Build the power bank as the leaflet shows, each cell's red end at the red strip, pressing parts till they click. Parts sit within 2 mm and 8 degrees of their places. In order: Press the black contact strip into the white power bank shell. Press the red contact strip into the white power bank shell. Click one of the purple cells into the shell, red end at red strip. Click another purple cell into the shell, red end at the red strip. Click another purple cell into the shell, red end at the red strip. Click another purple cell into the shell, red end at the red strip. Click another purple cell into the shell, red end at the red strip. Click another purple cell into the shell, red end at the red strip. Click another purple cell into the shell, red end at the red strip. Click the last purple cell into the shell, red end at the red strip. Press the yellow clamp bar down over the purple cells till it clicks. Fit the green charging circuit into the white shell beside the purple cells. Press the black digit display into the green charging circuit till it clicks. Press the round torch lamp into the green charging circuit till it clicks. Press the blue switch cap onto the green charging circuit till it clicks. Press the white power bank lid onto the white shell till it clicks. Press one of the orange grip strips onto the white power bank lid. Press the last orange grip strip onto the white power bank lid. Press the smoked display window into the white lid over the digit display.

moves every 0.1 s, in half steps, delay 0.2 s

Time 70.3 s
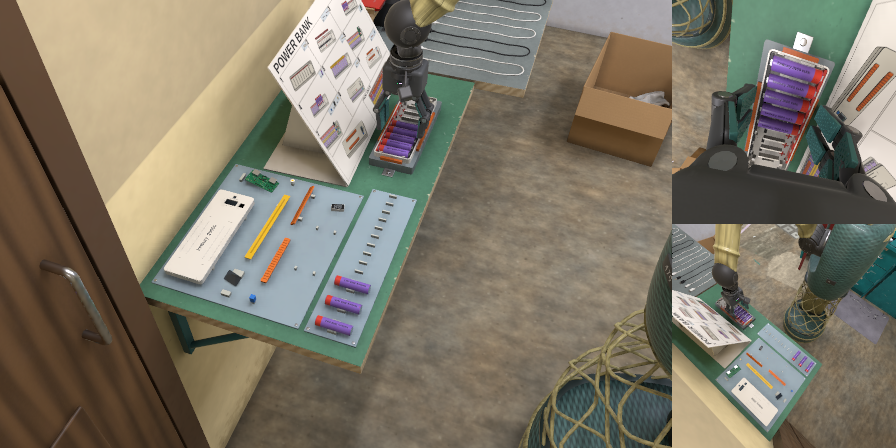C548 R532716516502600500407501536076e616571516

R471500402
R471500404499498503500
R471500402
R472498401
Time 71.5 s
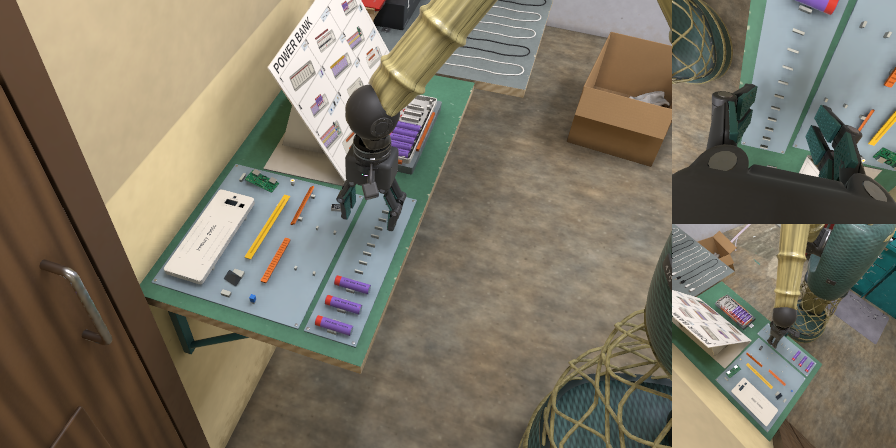C548 R513716452501600501406501535076e594571476

R477504418498500501500
R480508430
R484514446
R492518469
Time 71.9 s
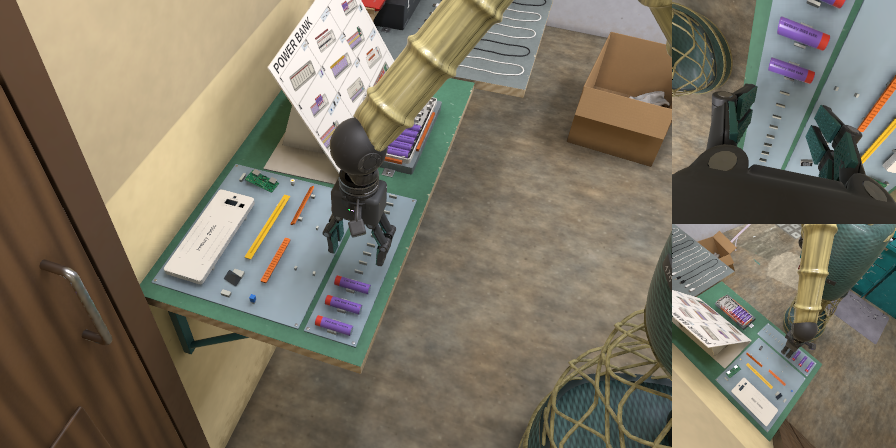C548 R507716433501600501406500535076e588574463

R497518488
R499512498
hold
hold
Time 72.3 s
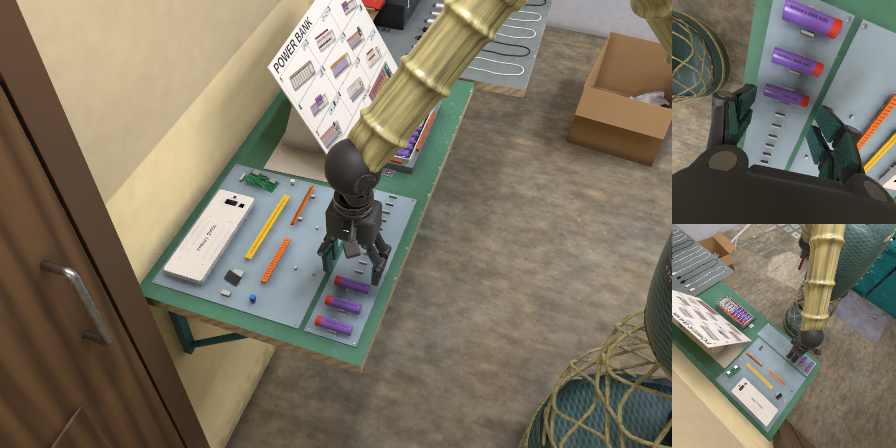C548 R505720427501600501406500535076e585577457

hold
R503512501
R503522501500502500500
R502524499
R499520498
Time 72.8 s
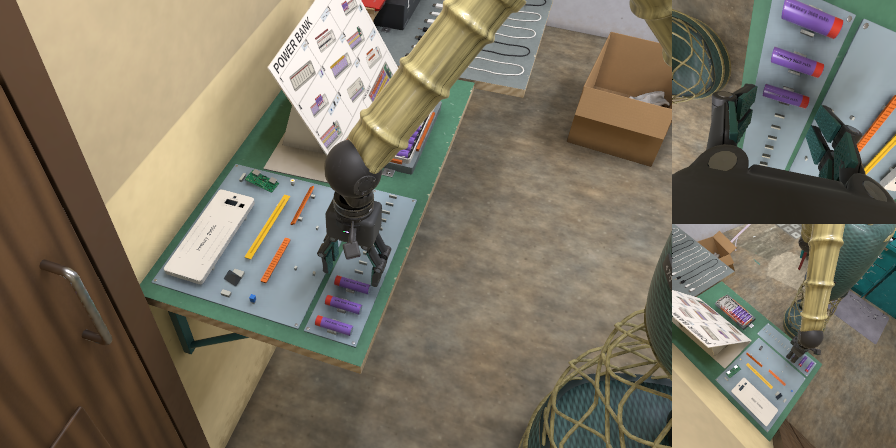C548 R506721427501600500406500535076e584578458

R500514500
R500508500
R500504500
hold
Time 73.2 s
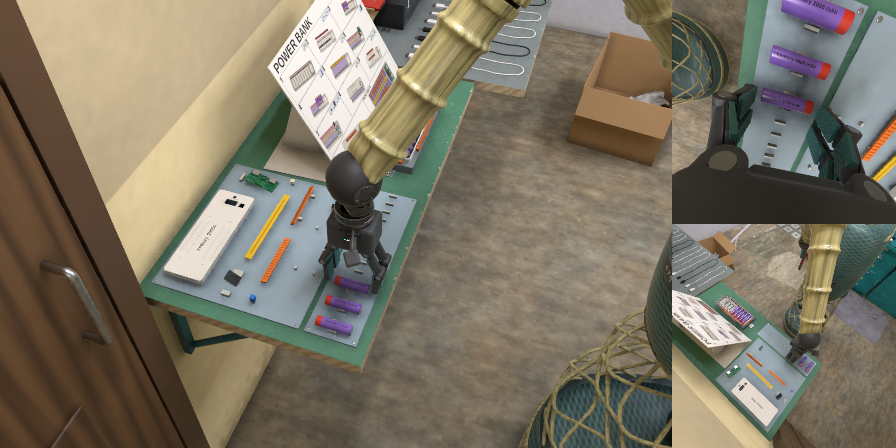C548 R506726427501600500407500536076e581580457

R500500500500500500481
hold
hold
hold
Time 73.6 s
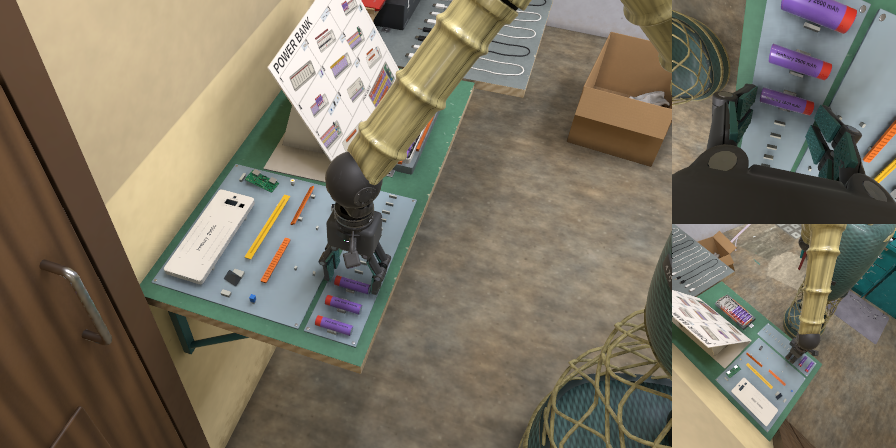C548 R506726427501600500407500536075e581580457

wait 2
R501490497500500500490
R502478499
R502462504
R505450513
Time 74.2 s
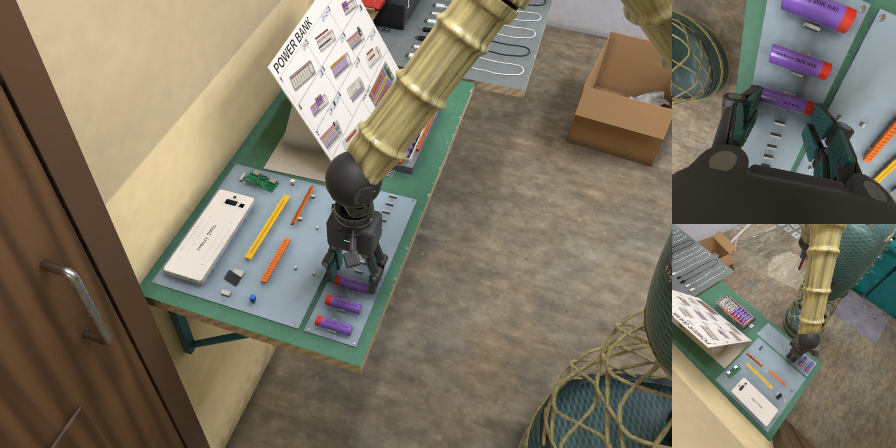C548 R506726427501600500407500536064e582580457

R512452540
R521464572
R525478593
R530492600
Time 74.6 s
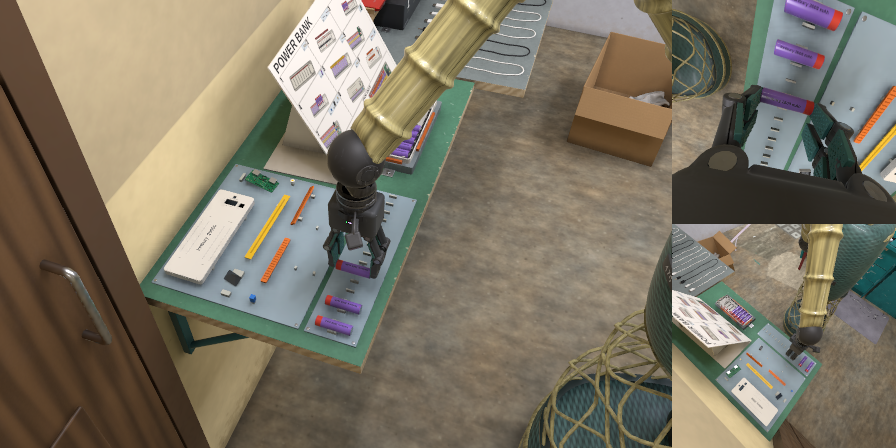C548 R507717431500600501407500536064e587575461

R532498604e528486562
R532500604e527488560
R530500604e529490561
R531500602e530494563
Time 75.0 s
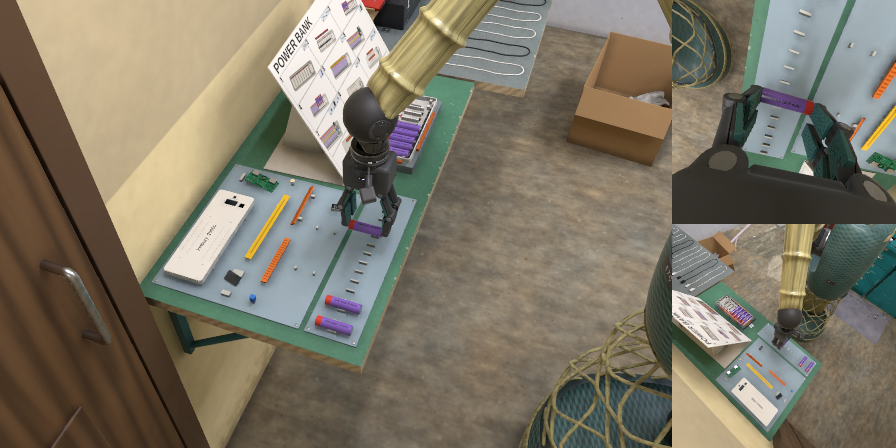C548 R513714452501600500407501536064e594570476

R531500602e532496563
R532498604e534498562
R529498603e533500560
R529500603e535500559
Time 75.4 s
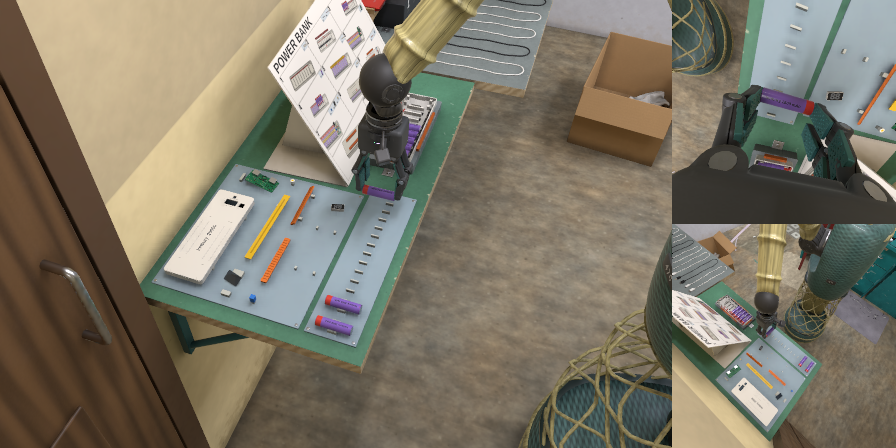C548 R521714475501600500407501536064e602569491

R531500602e537502558
R532500604e536504557
R530498605
R529498603
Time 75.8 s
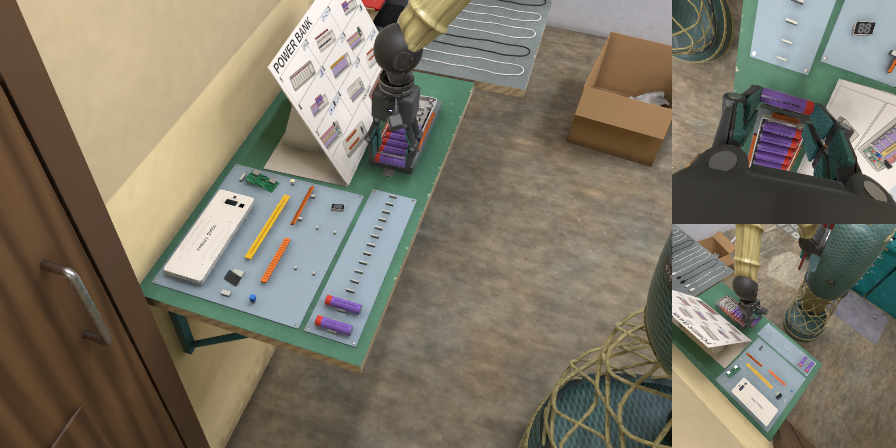C548 R527714498501600499407501536064e610569505

R529498598
R527498593
R523502577
R517502562
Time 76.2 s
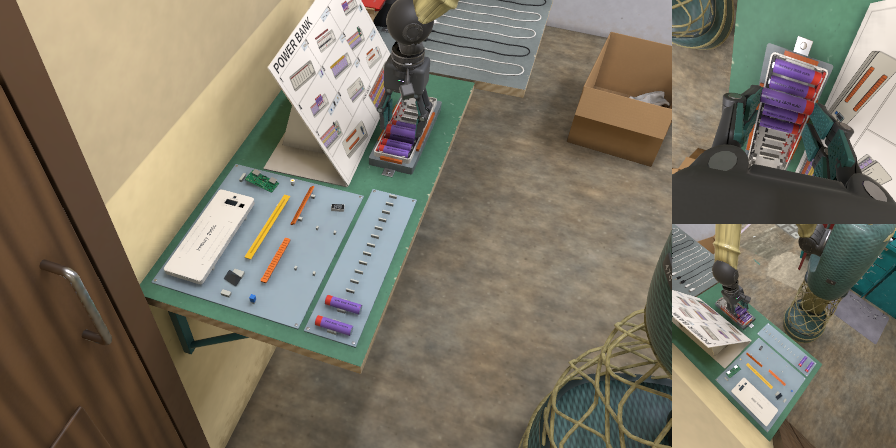C548 R533714518501600499407501535064e619571518

R511506543
R508508525
R505506511
hold
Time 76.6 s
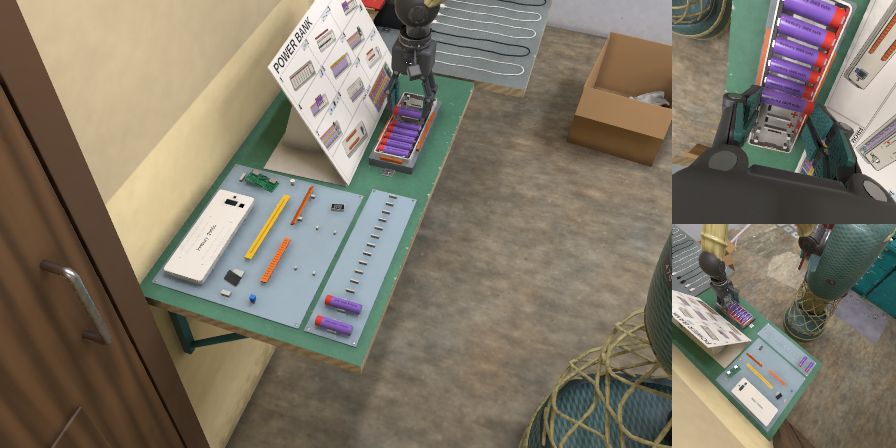C548 R538715534501600499407501535064e624573526

hold
hold
hold
hold
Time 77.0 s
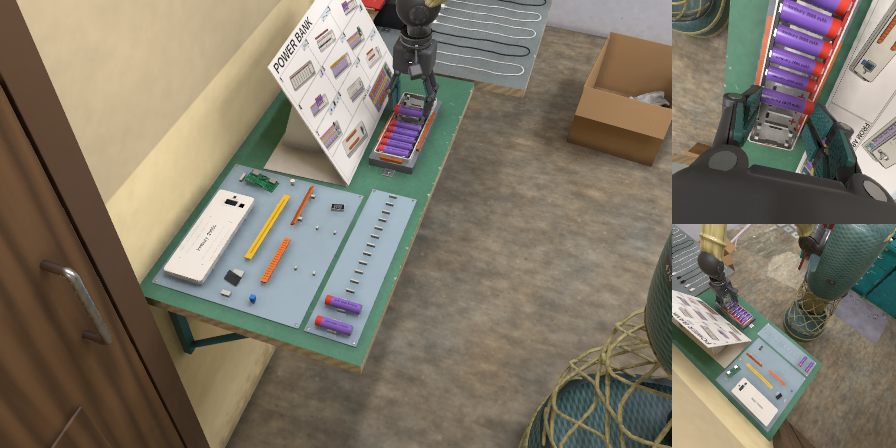C548 R539716536501600500407501536064e624574526

R499498498
R498498496
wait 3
R503510501
R504522500
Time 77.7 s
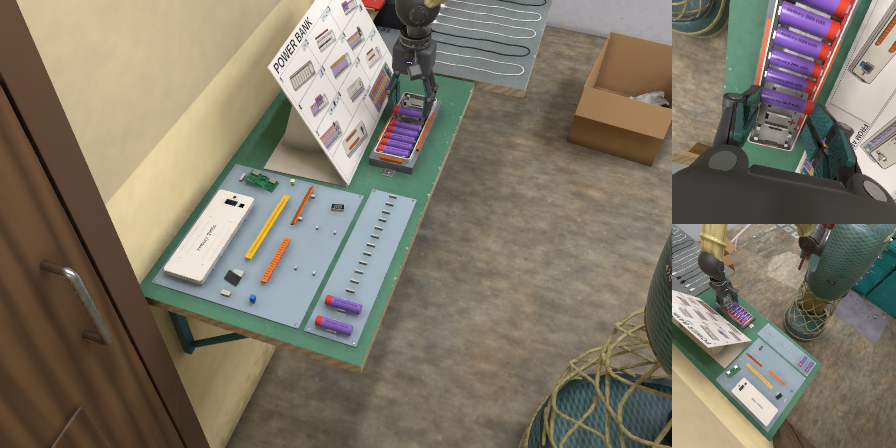C548 R539716536501600500407501536064e624574526

R502524499500502500500
R500518500
R499512498
R501508497
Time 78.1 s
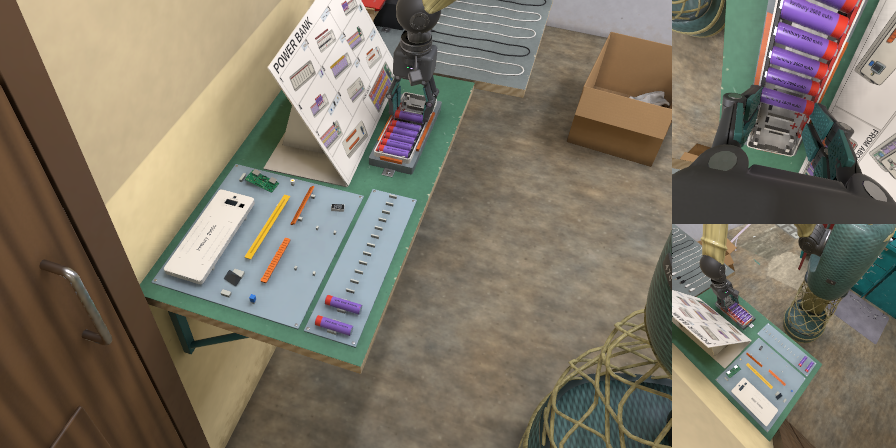C548 R539720536501600500407501536064e622575527

hold
R500500500500500500510
R500500500500500500508
hold
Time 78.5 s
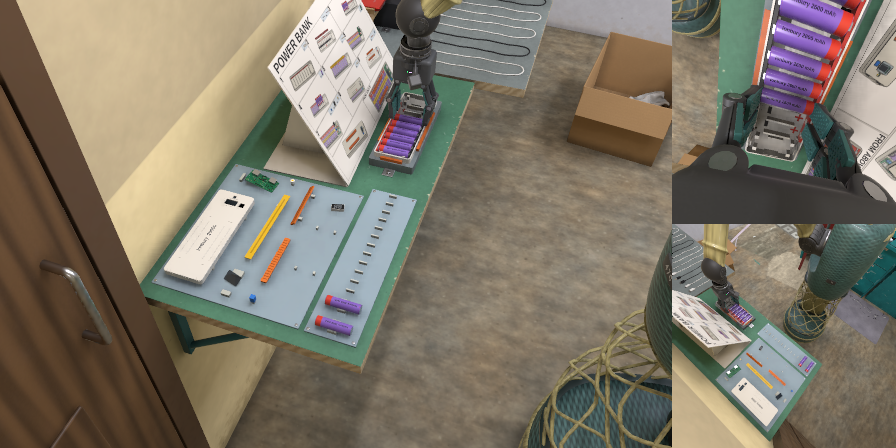C548 R539722536501600500407501536064e620576527

hold
hold
R499492498
R499484498
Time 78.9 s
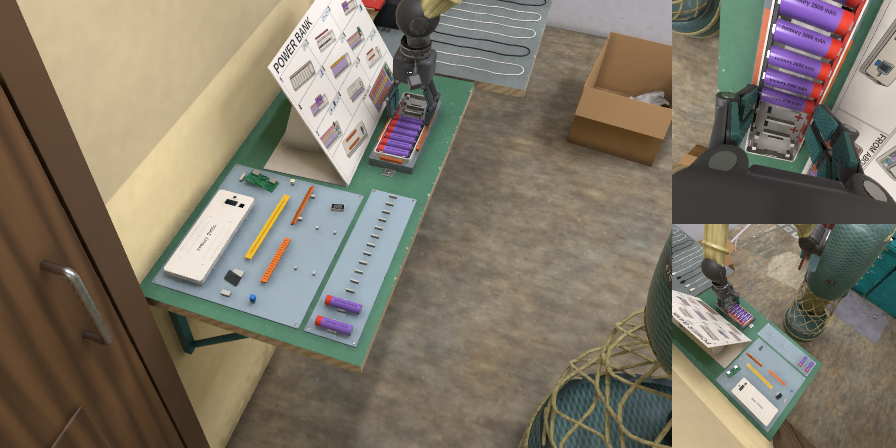C548 R539722536501600500407501536072e620576527

R501484497
R501488497
hold
hold
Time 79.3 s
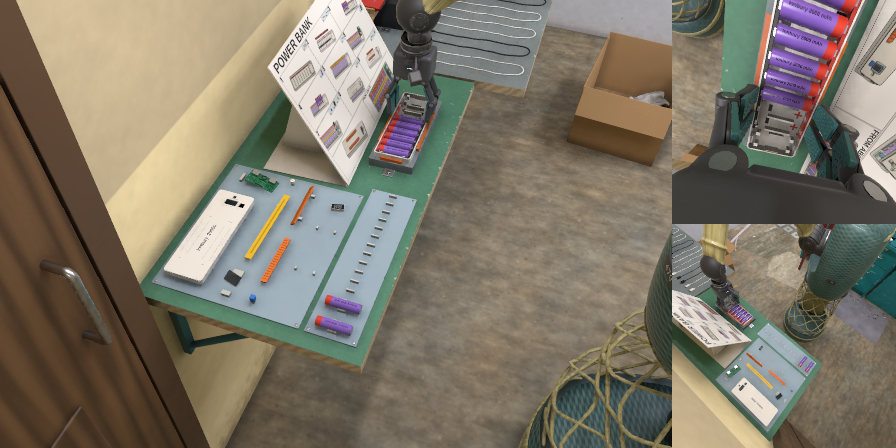C548 R539720536501600500407501536072e622575527

R500500500499500498476
hold
hold
hold
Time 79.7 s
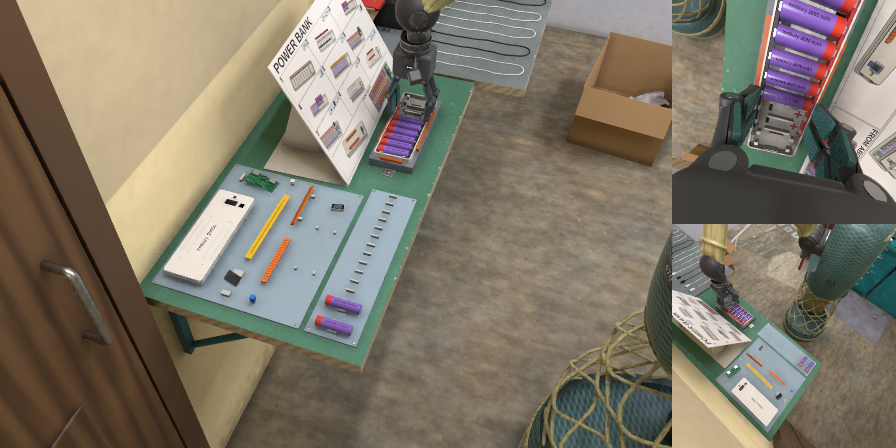C548 R539719536502600499407502536058e622575527

hold
R500508500
R500516500
R500518500
R502522499500500500500
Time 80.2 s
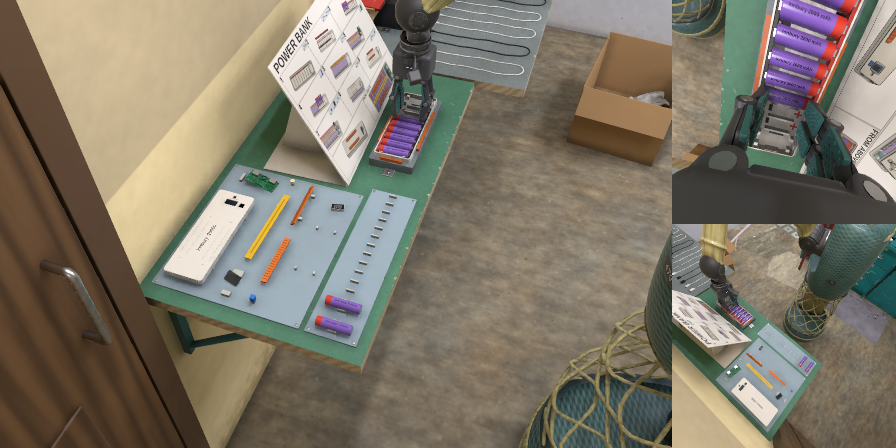C548 R539720536502600499407502536048e621575527

hold
hold
hold
R500504500
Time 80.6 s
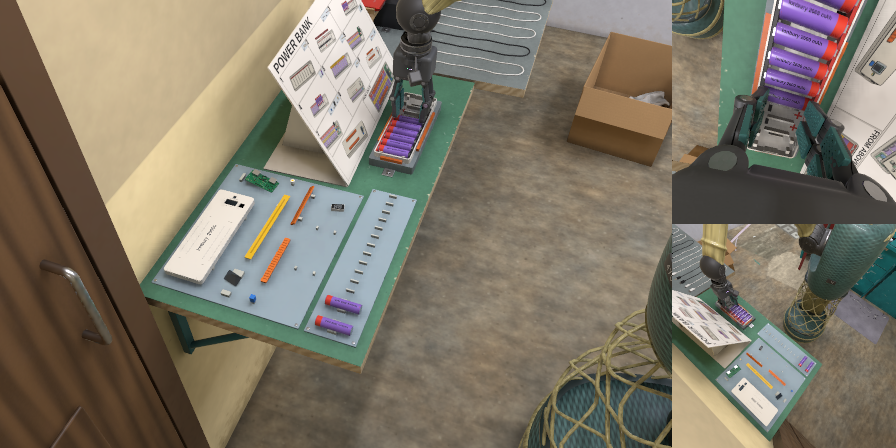C548 R539720536501600499407501536048e621575528

R500486496
R495478478
R489476457502500499528
R480486435
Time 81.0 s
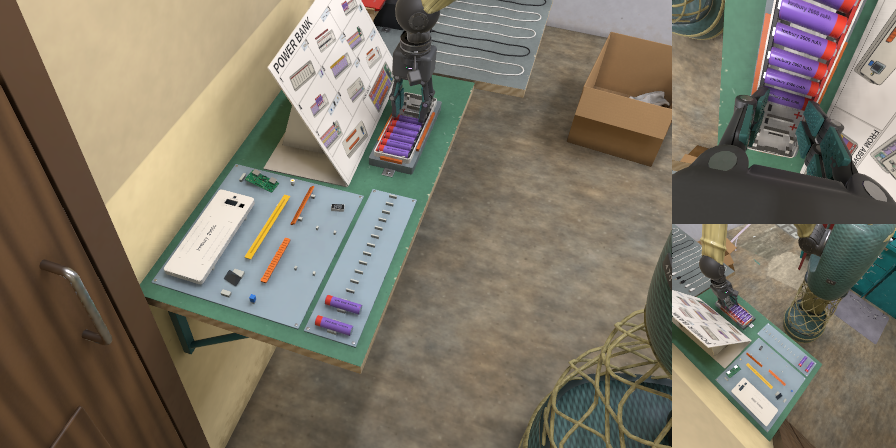C548 R539719536501600499407502536048e622575527

R473496418
R470500406
R470498400
R470498395498498501500
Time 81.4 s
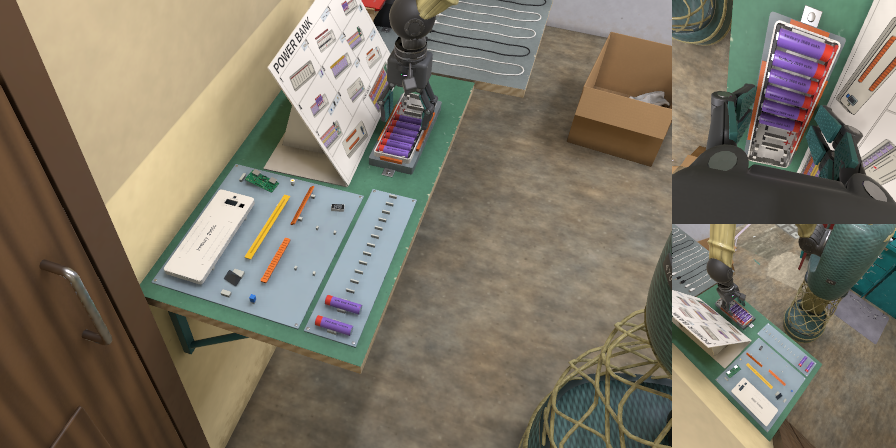C548 R535716523502600500407502536076e618572519

R468500396
R470500400
R468498401
R469498398
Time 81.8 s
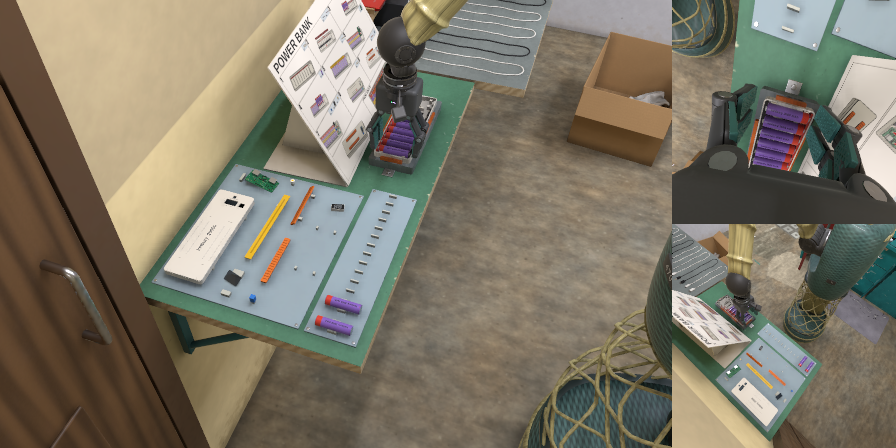C548 R528716501502600500407502536076e609570506

R468500396
R469500398
R469500398
R469498398
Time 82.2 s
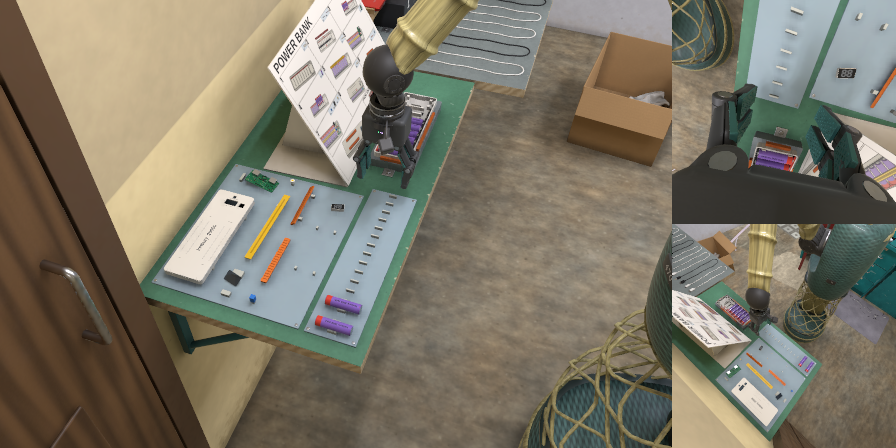C548 R521716479502600500407502536076e601570492

R470500400498498501500
R470500400
R470500400
R469498398
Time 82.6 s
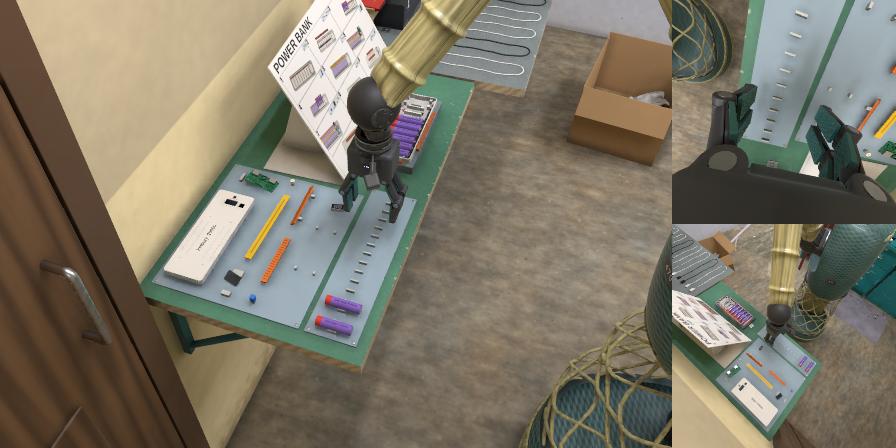C548 R514716457501600500406501535076e594571478

R470498400
R471502404
R473504414
R477508427
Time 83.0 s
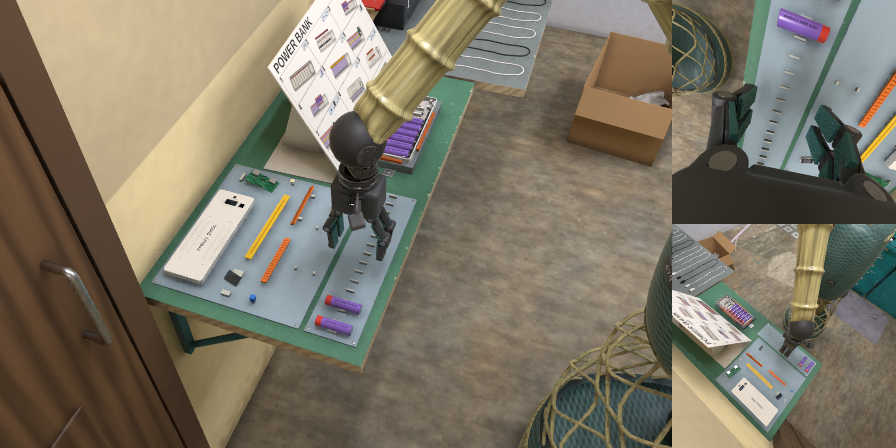C548 R507715435501600500406501535076e588574464

R483514442
R490520465
R496520484
R498512496
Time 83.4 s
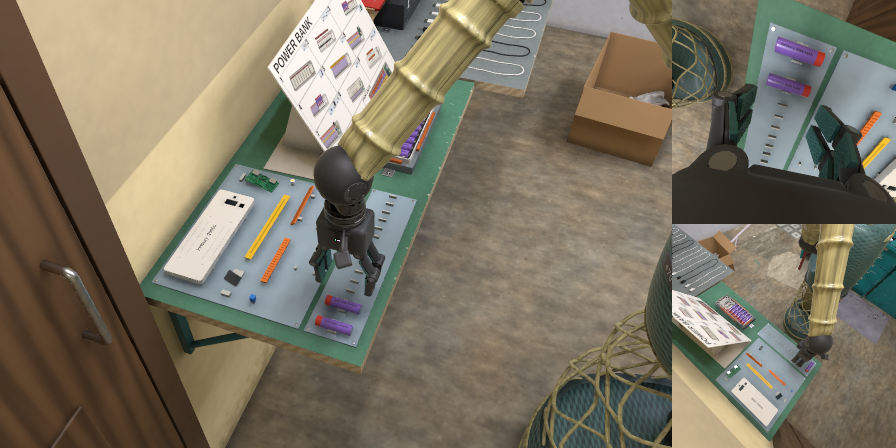C548 R502717418501600500406501535076e583578453

R500504500
hold
hold
hold
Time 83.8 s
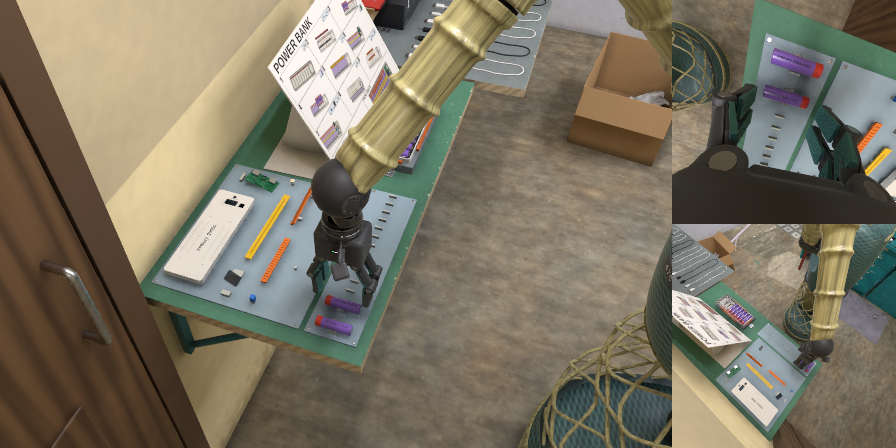C548 R501720416501600499406501535076e581580452

hold
hold
R501500502
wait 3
R502510499503500501500
R502522499
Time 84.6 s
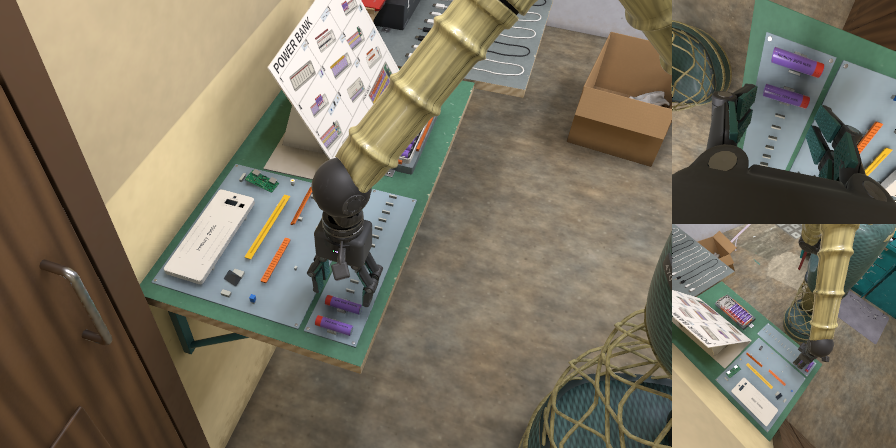C548 R501720417501600499406501535076e581580452

R500524500
R498520501
R501514502
R502508499
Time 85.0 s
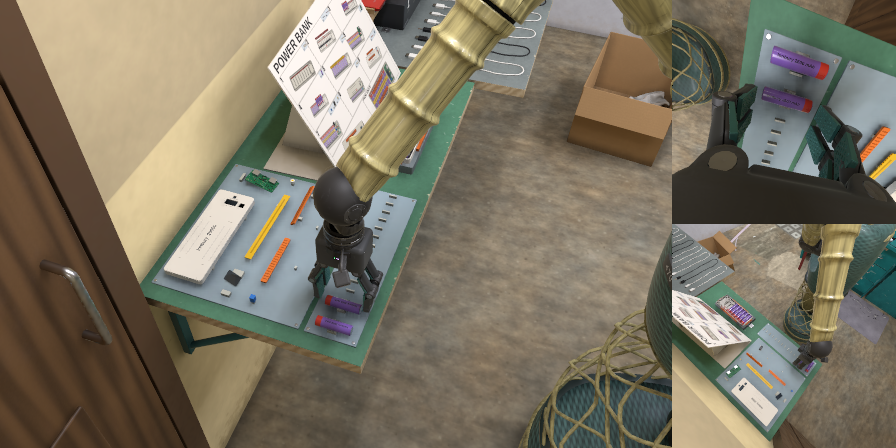C548 R501724417501600500406500535076e579582450

hold
R500502500
R500500500500500500481
R500500500
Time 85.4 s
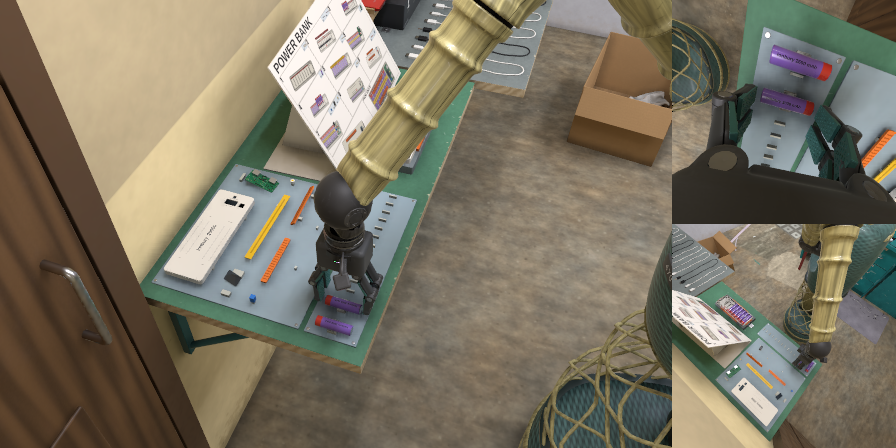C548 R501726417501600500406500535076e578583450

hold
hold
hold
hold
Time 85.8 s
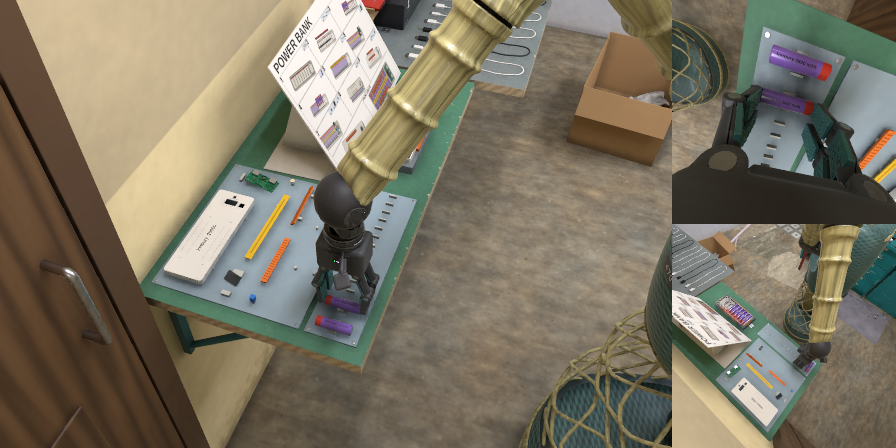C548 R501726417501600500406500535064e578583450

R500490500500500500490
R500478500
R502462504
R505452511
R513454536
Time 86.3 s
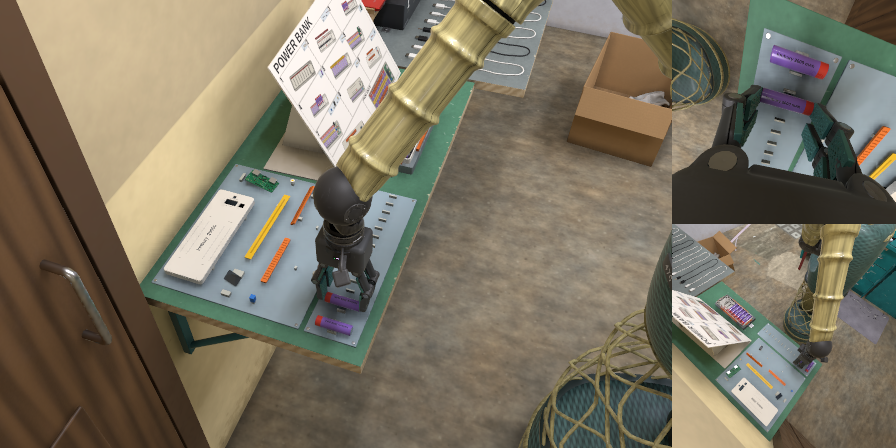C548 R501723417501600500406500535064e579582450

R521462563
R524476585
R529490596
R531498597
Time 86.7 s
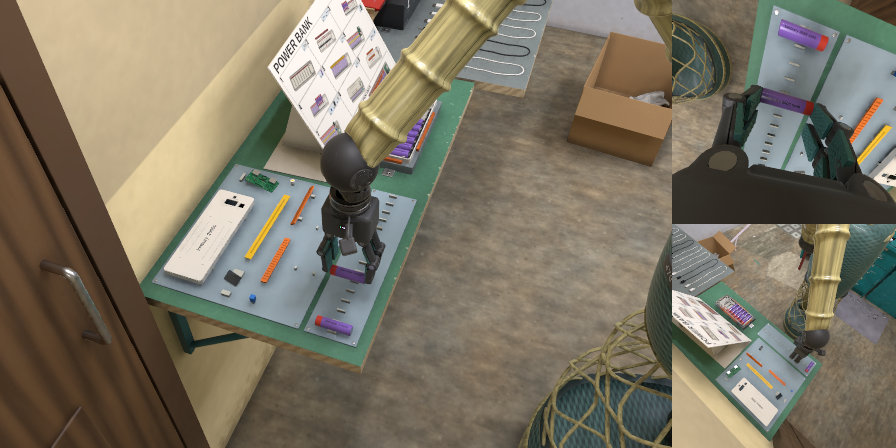C548 R505714427500600500406500535064e586575457

R532500599502502499500
R530498600e530486552
R529498598e528488553
R531500597e531490559
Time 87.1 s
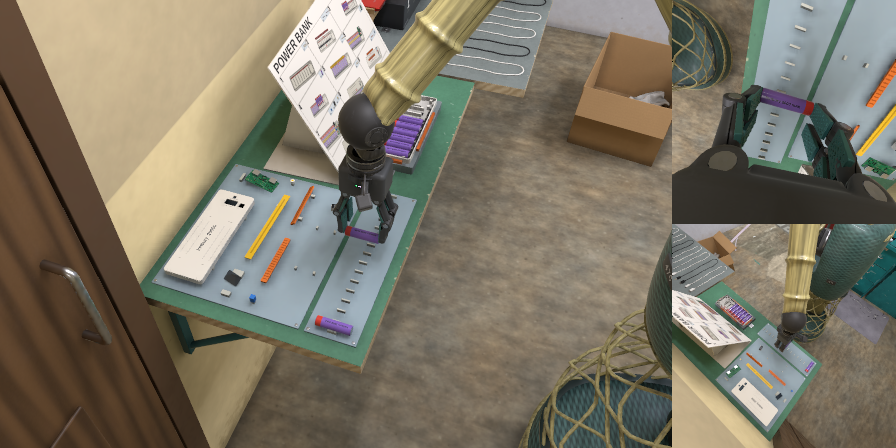C548 R512714448500600500407500536064e592571472

R530498600e531492561
R530498600e531494561
R529498598e532494558
R531500597e532498558
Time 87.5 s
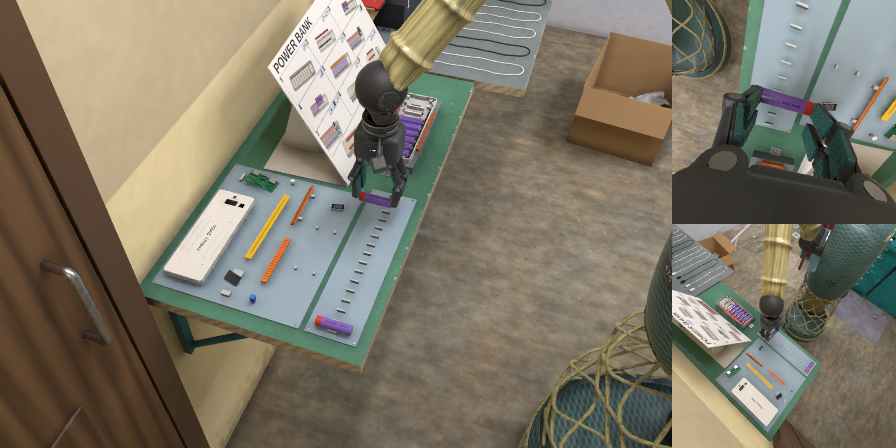C548 R519714470501600500407501536064e599569485

R529500598e534500557
R529498598e536500557
R531498597e536502557
R532498599e538504556
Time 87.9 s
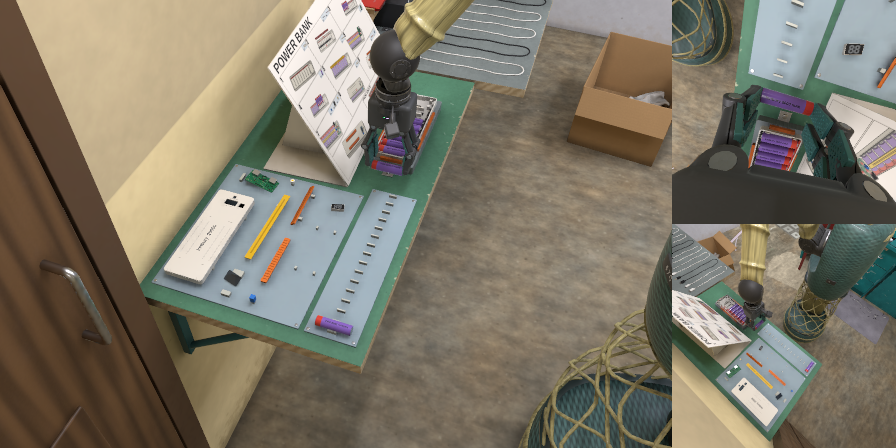C548 R525714492501600500407501536064e607569499

R530498600e537506554
R529498598
R529498596
R529498592
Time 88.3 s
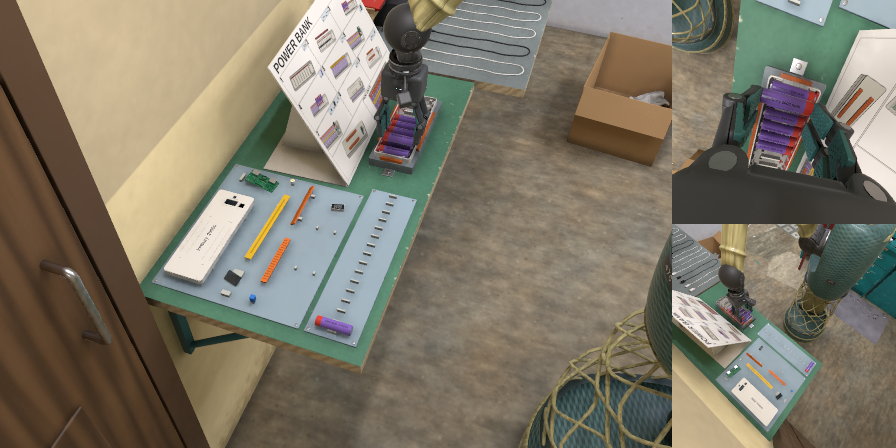C548 R532714514501600499407501536064e616570513

R527498586
R523500573
R517502558
R511506539
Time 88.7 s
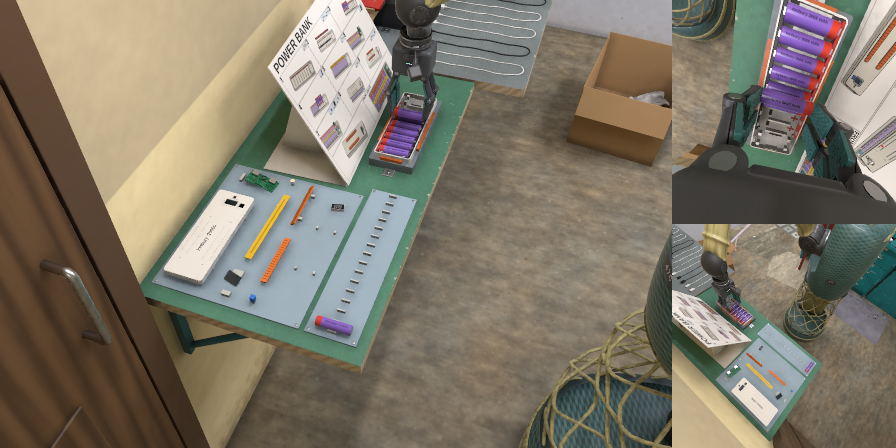C548 R538714531501600499407501536064e624572524

R506508521
R504506509
hold
hold
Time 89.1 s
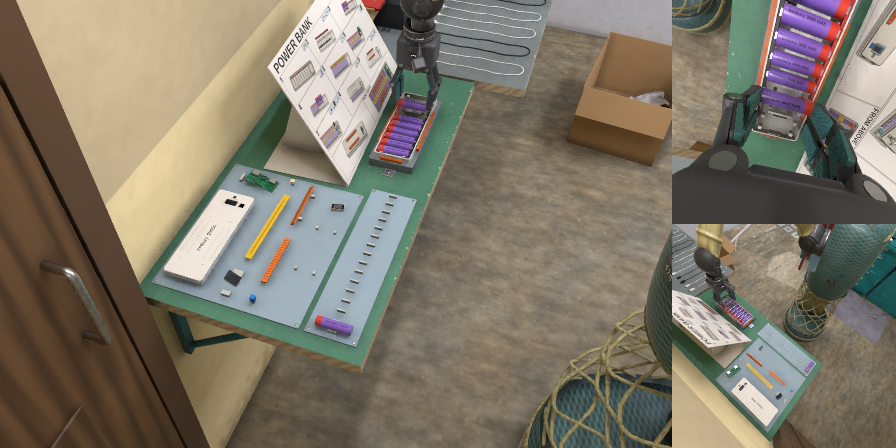C548 R541716541501600500407501536064e627574529

hold
R499498498
hold
R498498496
hold
R499498498
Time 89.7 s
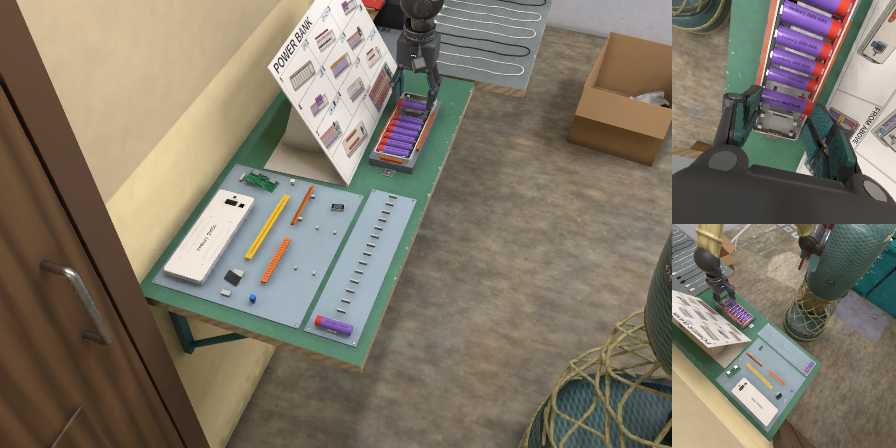C548 R541716541501600500407501536064e627574529

hold
hold
R500512500
R500524500498502501500
R500528500
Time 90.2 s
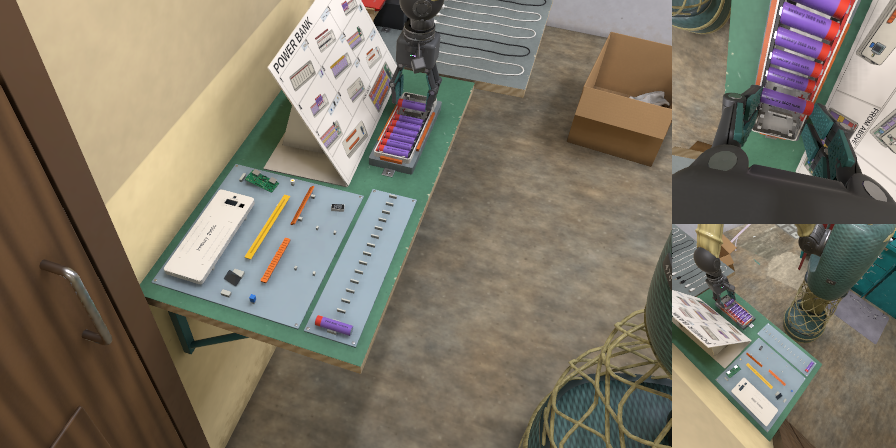C548 R541716541501600500407501536064e627574529

R502522499
R501514497
R499512498
R498504501
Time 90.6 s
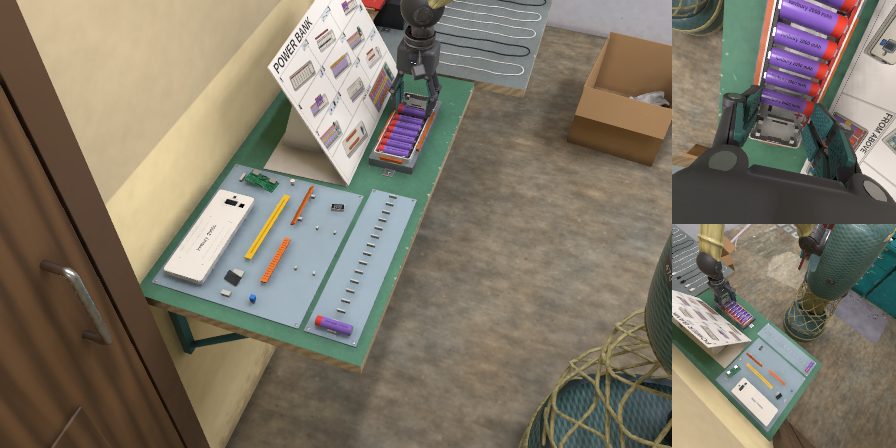C548 R542721541500600499407501536064e625576530

R500498500500500500510
R499500498500500500508
R499500498
hold
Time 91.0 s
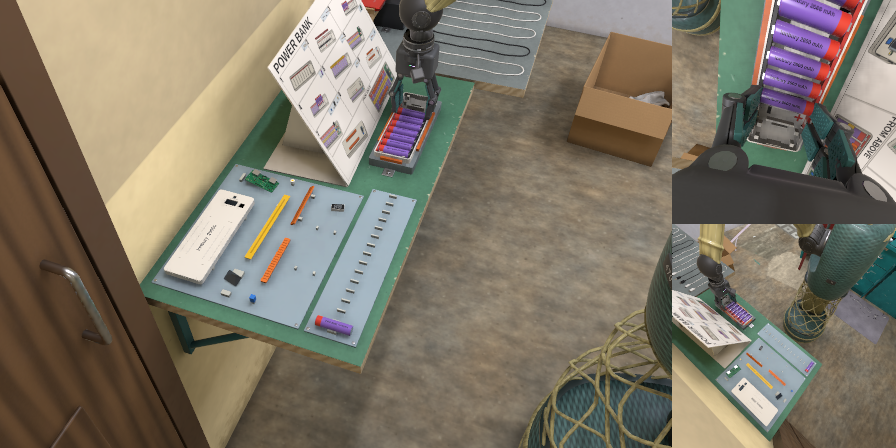C548 R541722541501600499407501536068e623577530

R502496499
R502490499
R500486500
R500486500
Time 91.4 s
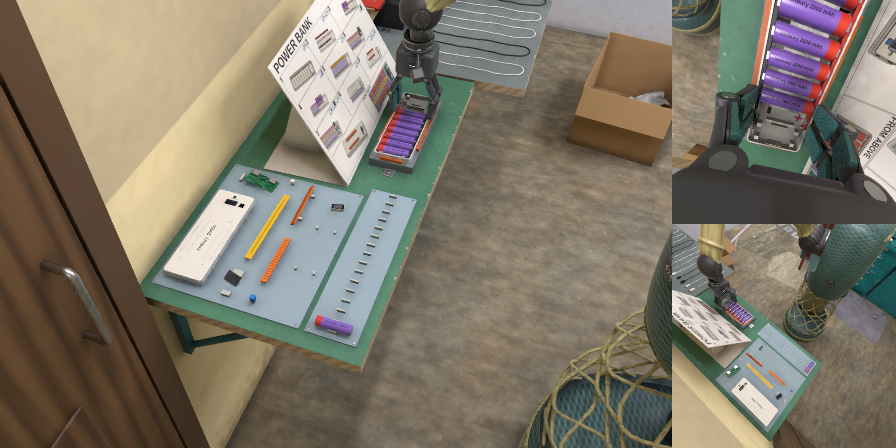C548 R541722541501600499407501536072e623577530

R499490498
R499494498
hold
hold
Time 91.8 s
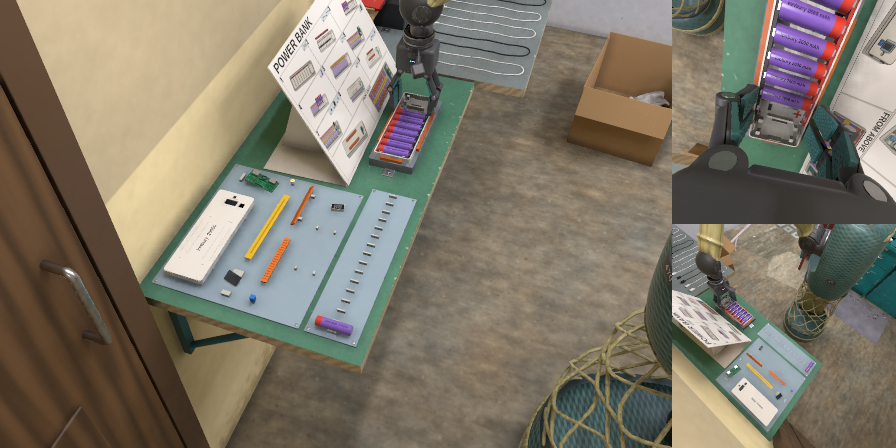C548 R541719541501600499407501536072e625576530

R502500499500500500476
hold
hold
hold
hold
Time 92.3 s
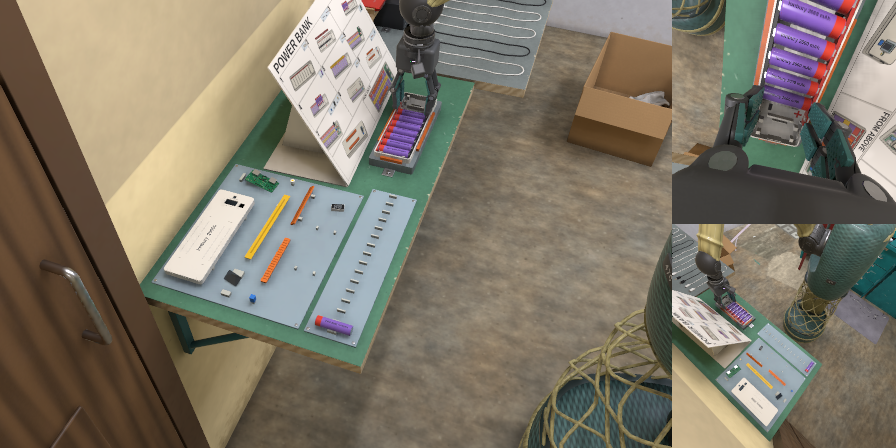C548 R541719541501600499407501536060e625576530

hold
R499504498
R499512498
R500516500
R500518500
